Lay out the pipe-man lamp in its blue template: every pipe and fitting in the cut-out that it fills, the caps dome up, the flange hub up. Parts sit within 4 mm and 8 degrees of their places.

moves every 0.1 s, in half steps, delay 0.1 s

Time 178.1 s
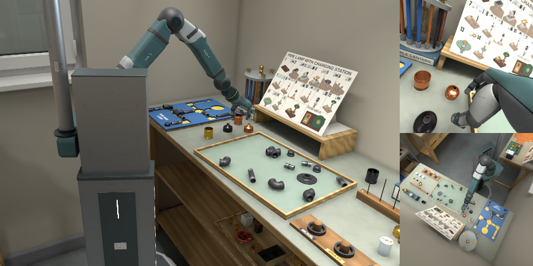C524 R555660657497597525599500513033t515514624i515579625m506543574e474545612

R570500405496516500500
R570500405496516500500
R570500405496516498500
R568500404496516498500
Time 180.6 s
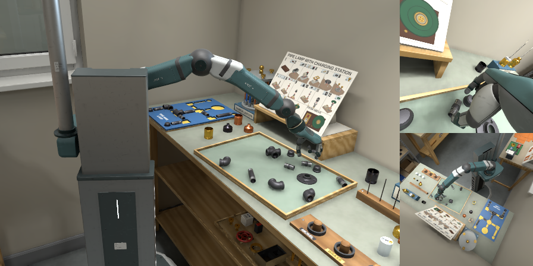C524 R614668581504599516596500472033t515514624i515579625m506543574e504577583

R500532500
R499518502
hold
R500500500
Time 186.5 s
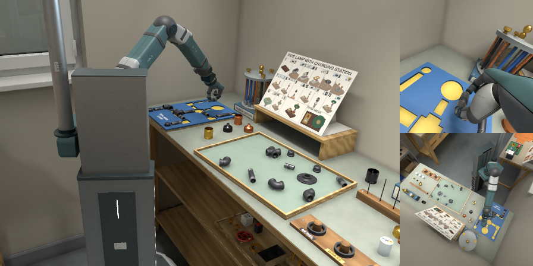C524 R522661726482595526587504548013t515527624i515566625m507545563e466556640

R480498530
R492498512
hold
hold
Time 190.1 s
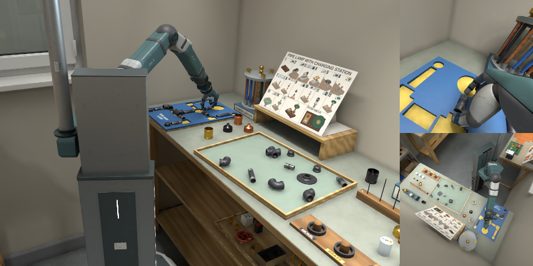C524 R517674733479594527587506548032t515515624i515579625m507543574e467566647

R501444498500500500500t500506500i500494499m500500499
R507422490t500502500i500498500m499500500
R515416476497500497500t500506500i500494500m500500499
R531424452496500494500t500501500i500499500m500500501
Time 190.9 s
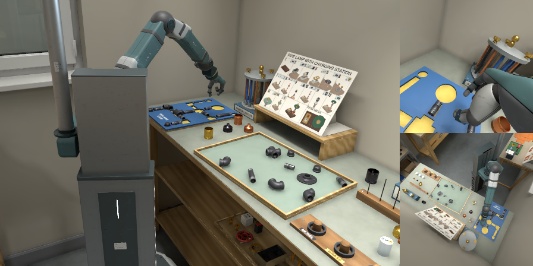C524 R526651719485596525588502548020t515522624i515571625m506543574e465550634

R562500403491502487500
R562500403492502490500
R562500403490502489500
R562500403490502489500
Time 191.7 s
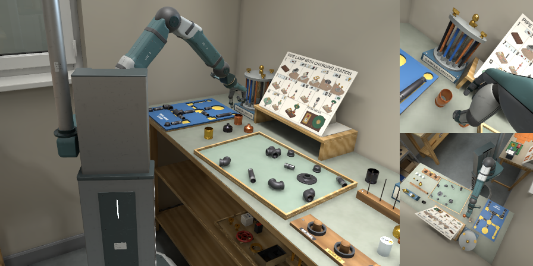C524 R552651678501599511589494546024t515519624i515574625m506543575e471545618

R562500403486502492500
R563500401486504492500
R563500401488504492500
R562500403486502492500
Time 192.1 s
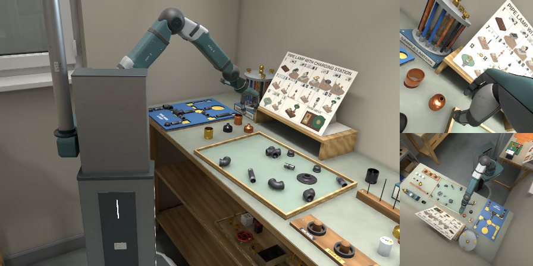C524 R566651658508600502589492544024t515519624i515574625m506543575e476546612

R562500403486502492500
R562500403485502493500
R563500401485502493500
R561500400485502493500
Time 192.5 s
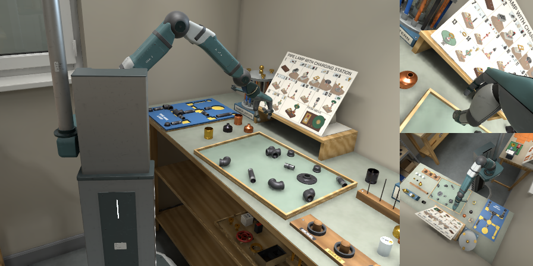C524 R579652638513599492590492544024t515519624i515574625m506543575e481548605

R560500402485502493500
R562500403485500495500
R562500403485500495500
R560500402485500495500
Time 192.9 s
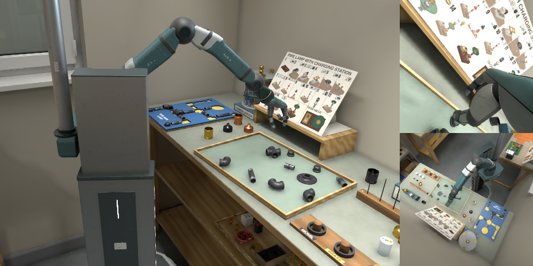C524 R592651618517597482590493544024t515519624i515574625m506543575e487553599

R560500402485500495500
R559500404485498495500
R561500405484498497500
R559502406484498497500
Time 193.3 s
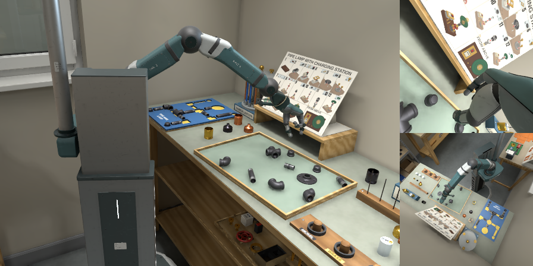C524 R606651597520594471589495545024t515519624i515574625m506543575e494560592

R556504411486498498500
R549512421488498497500
R541524435490498498500
R527538455492498498500
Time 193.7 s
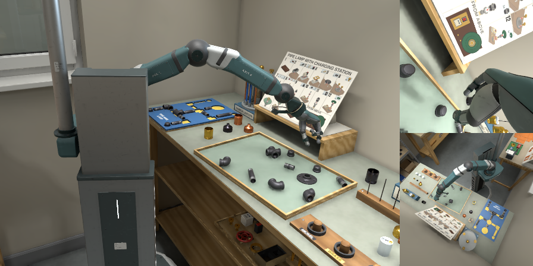C524 R618653579521590462589499546024t515519624i515574625m506543575e501571585

R514544474
R506530487
R502512496499500497500
R500500500
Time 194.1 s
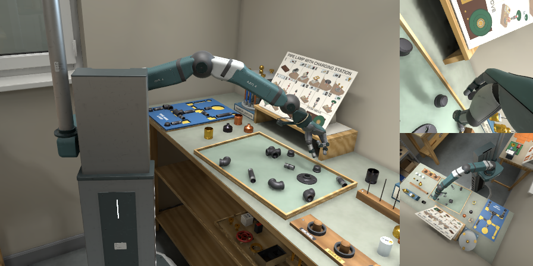C524 R622660572521589459588501547024t515519624i515574625m506543575e505579583

hold
hold
hold
R499524502
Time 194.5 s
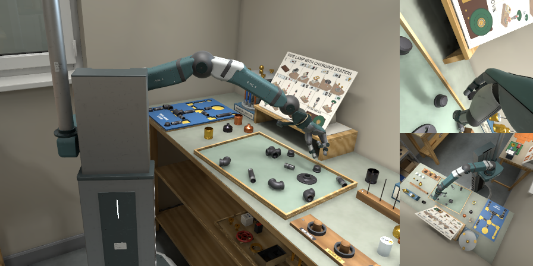C524 R622660572523588459588500547024t515519624i515574625m506543575e505579583

R501548503
R502558501
R502550501
R497540501
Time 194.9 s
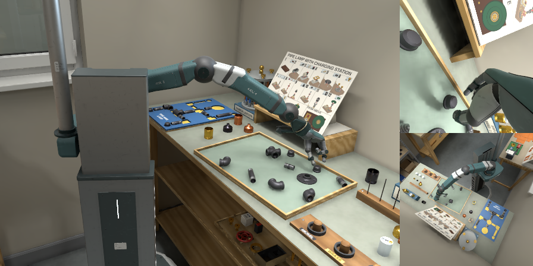C524 R622670572522588459588500547024t515519624i515574625m506543575e506583583

R499530502
R500518500
hold
hold
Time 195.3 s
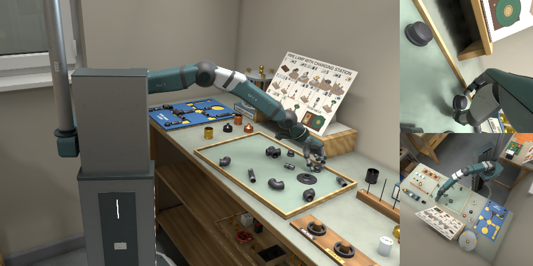C524 R622675572522588459588500547024t515519624i515574625m506543575e508587583

hold
Rt500504500i500496500
hold
Rt500504500i500496500
Rt500503500i500496500
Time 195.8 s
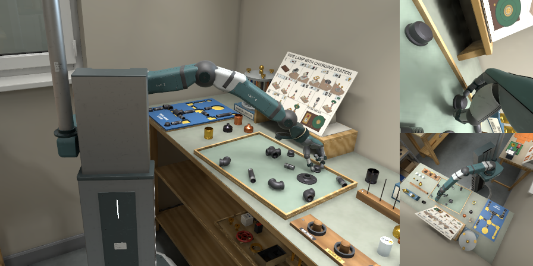C524 R622675572523588459588500547020t515523624i516571625m506543575e508587583

Rt500503500i500496500
Ri500496500
Rt500503500i500495500
Rt500502500i500497499m500500499
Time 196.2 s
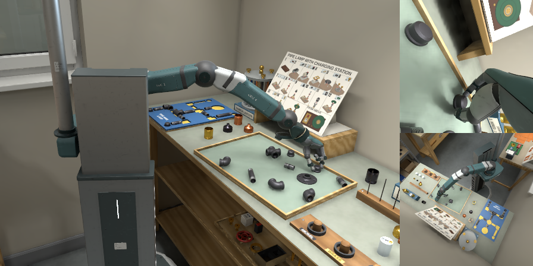C524 R622675572523588459588500547016t515524624i516568626m506543575e508587583

Rt500507499i500493498m500500497
Rt501512497i502489497
Rt501513497m500500497
Rt501513497i501488497m500500497
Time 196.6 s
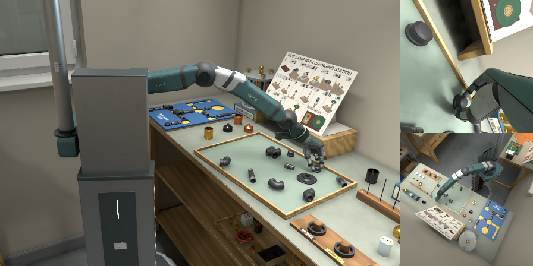C524 R622675572523588459588500547014t515526624i516566625m506543572e508587583

Ri501488497m500500497
Rm500500497
Rm500500497
R500490500
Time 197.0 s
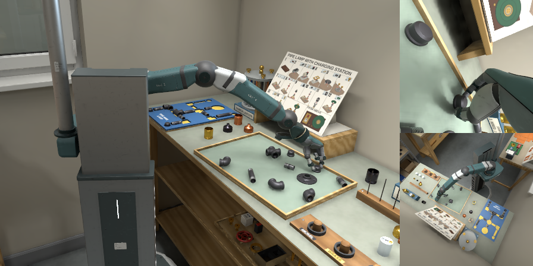C524 R622675572523588459588500547014t515526624i516566625m506544568e508587583

R500472500m500500497
R497450505
R491434516499498502500m500500497
R480440539499494502500
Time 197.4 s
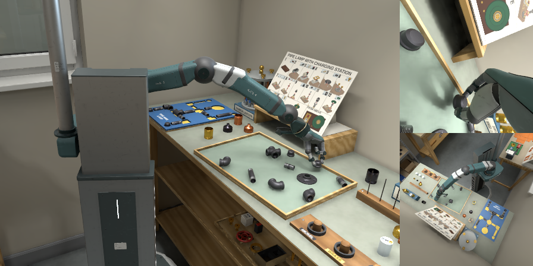C524 R622668573523588459588500547014t515526624i516566625m507544565e507584583

R466460568501490503500
R456480590501488503500m500501499
R452490599501486503500
R451498603501486503500
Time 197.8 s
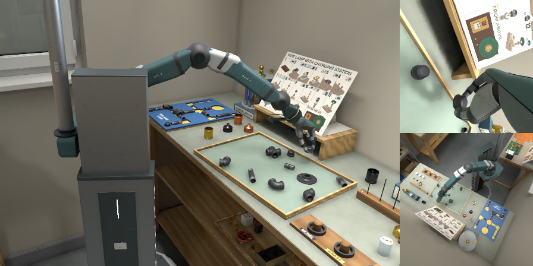C524 R614660588525589461584501554014t515526624i516566625m507544563e502572588

R450500605501484503500
R450500605500484504500
R450498605500484504500
R452500605501484503500
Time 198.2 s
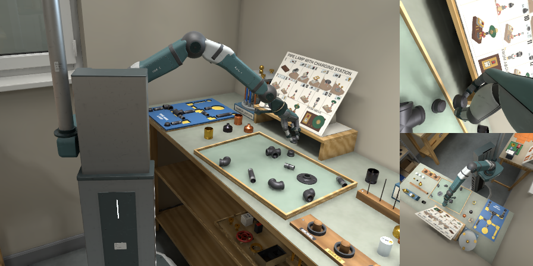C524 R604660610527589464577502563014t515526624i516566625m507545563e497564596

R451500607501484503500
R449500606500484504500
R450500605500484504500
R450498605501482503500
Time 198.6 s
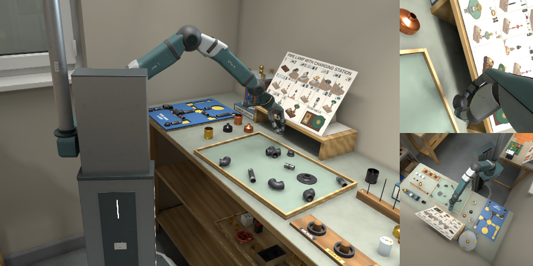C524 R593660632529590468569504573014t515526624i516566625m507545563e492560605

R449498606501482503500
R449500606500482504500
R449500606500482504500
R450500605501482503500
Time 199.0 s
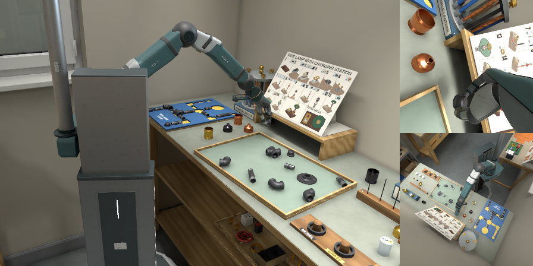C524 R583660653531591472559505581014t515526624i516566625m507545563e487558613

R448500604501482503500
R449498606501482503500
R449498606498482504500
R447500606498482504500
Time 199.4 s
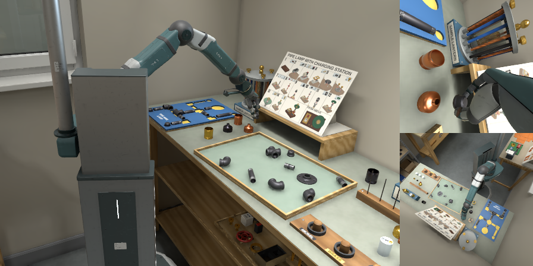C524 R572660675533591476547506588014t515526624i516566625m507545563e483558622

R448500604499482502500t502513497
R449500602501482503500
R451500601501484503500
R454500595501486503500
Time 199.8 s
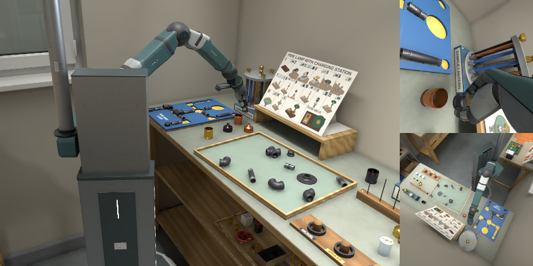C524 R562660697534592480535508593014t515526624i516566625m507545563e480561631

R458500586499486502500
R466500575499488502500
R473498564499490502500
R479500545
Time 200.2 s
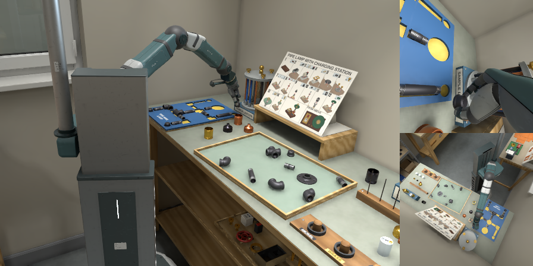C524 R554660714535592482526509596014t516526624i516566625m507545563e477565639

R490500522
hold
R497498501501500498500
hold
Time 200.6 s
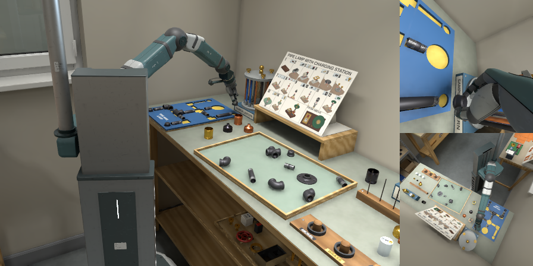C524 R552660718534592483525509597014t516526624i516566625m507545563e477568641

R500500500500500500500
R500500500
hold
R498512499501498498500
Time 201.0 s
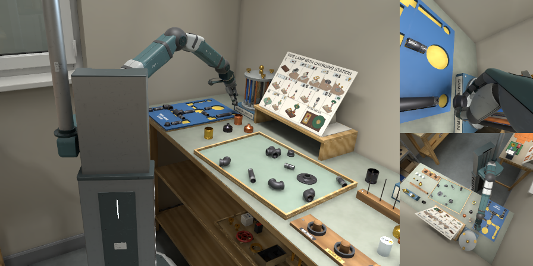C524 R552660718534592483524509597014t516526624i516566625m507545563e476568641

R498534499501494494500
R500550500502494492500
R499548502
R498542499
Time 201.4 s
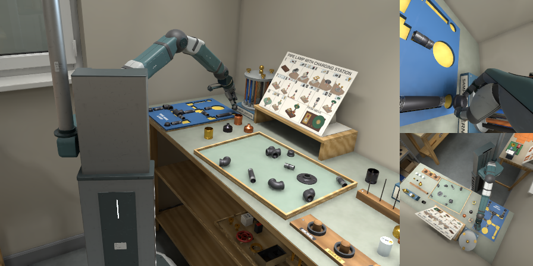C524 R552668718539591485522507597014t516526624i516566625m507545563e477570642

R500532500
R500520500
R500508500
R502502501
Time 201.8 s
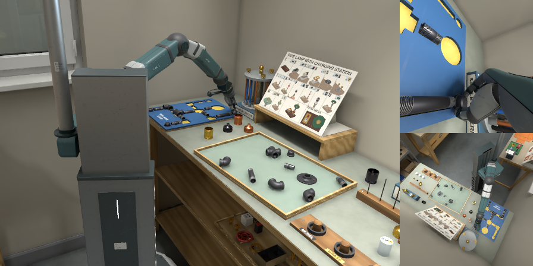C524 R552674718539591485522507597014t516526624i516566625m507545563e479574644

R504500502
hold
R502500501501498498500
R500502500503496495500
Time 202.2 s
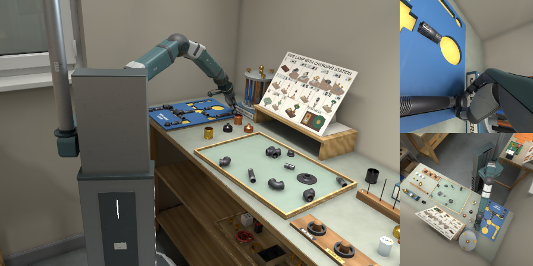C524 R553674718539591485522507597014t516526624i516566625m507545563e479574644

R498504499504496491500
R498504499506496492500
R498502499
R498500499501500498500
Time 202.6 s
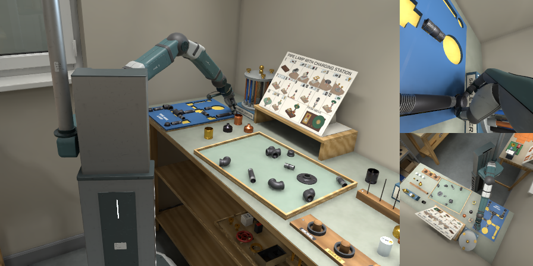C524 R553674718544589489520503598014t516526624i516566625m507545563e478573644

R500500500
hold
Rt501507499i501494499
Rt500501500i499500500
Rt500498500i500502500
Rt500496500i500504500
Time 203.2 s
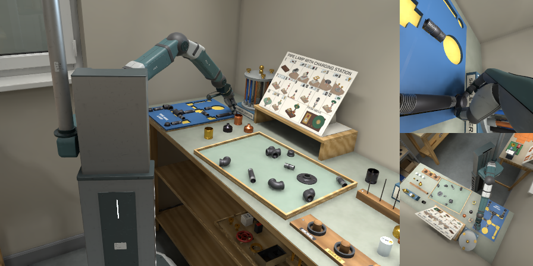C524 R553674718545589489519503598015t516525624i515566625m507545563e478573644

Rt500494500i501507500m500499503
Rt500496500i500508500m500500506
Ri500507500m500498507
Ri500505500m500500506
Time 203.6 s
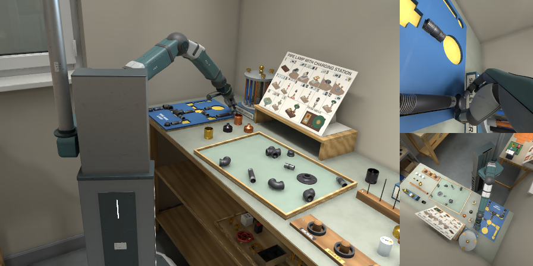C524 R553674718545589489519503598023t515520624i516572625m507544566e478573644

Ri500503500m500500505
R500498500m500501504
R500484500
R500462500i500498500
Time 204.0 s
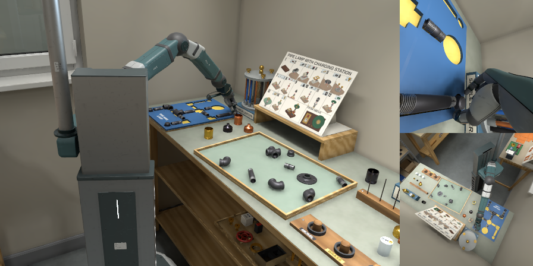C524 R553674718544589489519503598026t515519624i515577625m507544573e478573644

R499444488502502501500i500497500
R494434469503508503500
R492444441503514508500
R488470415507522510500
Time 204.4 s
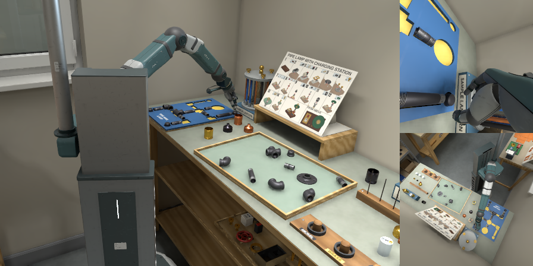C524 R552664716544589489522502598025t515519624i515575625m507544574e476565640

R486492397508528510500
R487498390509530513500
R487498389509530513500
R487500389510530511500
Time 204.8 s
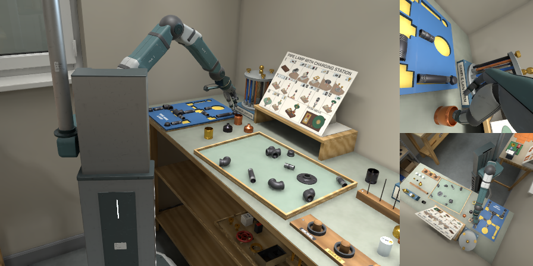C524 R549660696534593487539498592025t515519624i515574625m507544574e473553630

R487500389510532511500
R487500389510532511500
R487500389508534510500
R487500389508534510500
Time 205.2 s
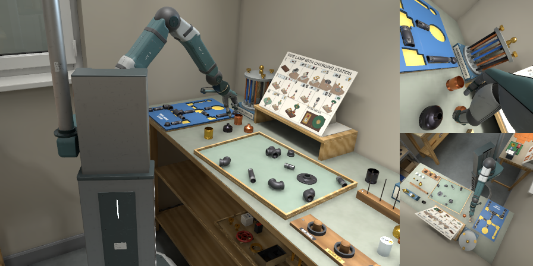C524 R545660673524596488560495580025t515519624i515574625m507544574e470545619

R489500389509534509500
R488500391509536509500
R489498394509536509500
R489498398510536507500
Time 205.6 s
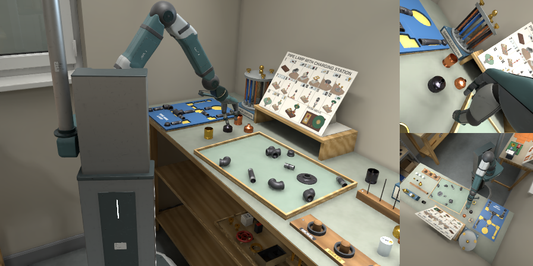C524 R542660650514599491578494562025t515519624i515574625m507544574e467539609

R489500400510536507500
R487502399510536507500
R489500400508534506500
R490500403508534506500
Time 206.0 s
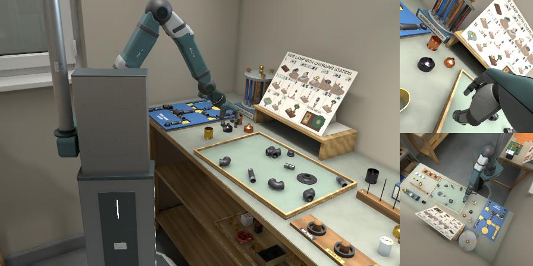C524 R539660630508600497592494539025t515519624i515574625m507544574e464536601

R489500405509536504500
R488500406509536504500
R489500409510536502500
R489500409510536502500
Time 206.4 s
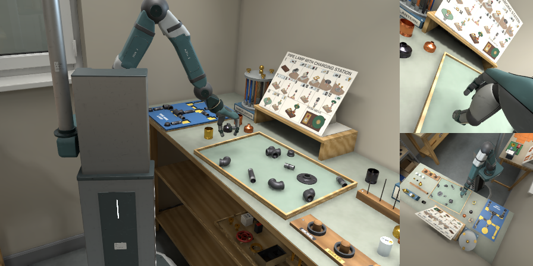C524 R536660611504600503599496513025t515519624i515574625m507544574e461533594

R486500410510536502500
R486500410508536502500
R487500413508534502500
R489500414508534502500
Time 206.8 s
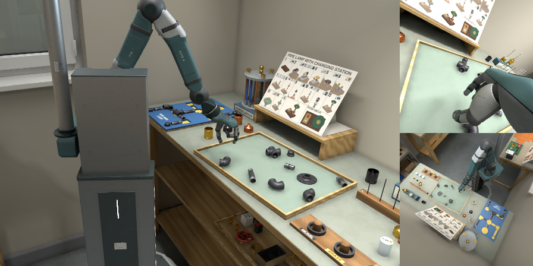C524 R533660593504599510599497487025t515519624i515574625m507544574e459532588

R488500420508532502500
R489500429506528501500
R491500447504520500500
hold
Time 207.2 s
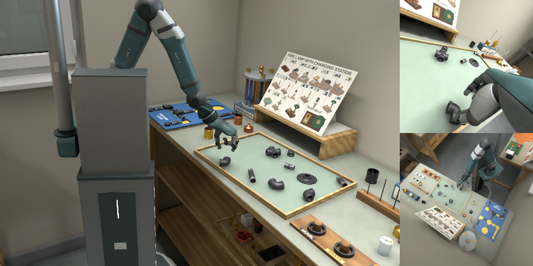C524 R531660578506599515593500464025t515519624i515574625m507544574e458532583

R500500491500502500500
hold
hold
hold
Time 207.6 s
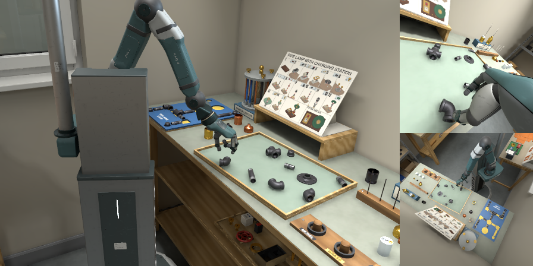C524 R530660575507598516592500460025t515519624i515574625m507544574e457532582

R504510515500496500500
R511522529500492500500
R512536527500492500500
R505546518
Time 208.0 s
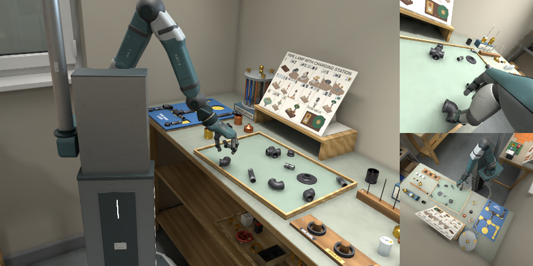C524 R531662577507598516593500462025t515519624i515574625m507544574e460533583

R500546509500498500500
R500540504
R501532503
R500524500
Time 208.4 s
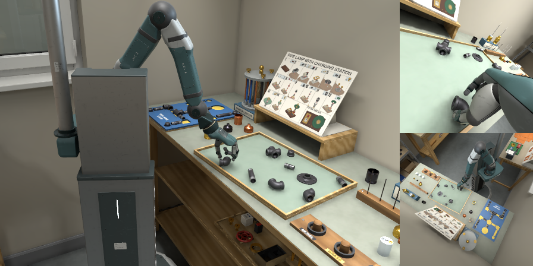C524 R532672580506598516594500465025t515519624i515574625m507544574e470538582

R500514500
R500504500
hold
hold
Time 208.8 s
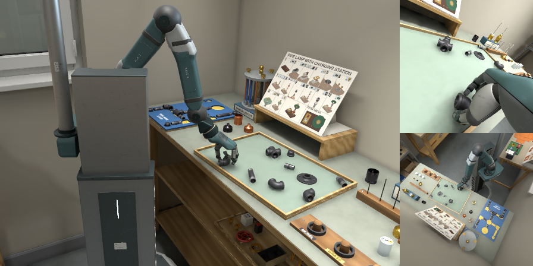C524 R532675580506598516594500465025t515519624i515574625m507544574e473540582

Rt500505500i500496500
hold
Ri500496500
Rt500504500i500496500
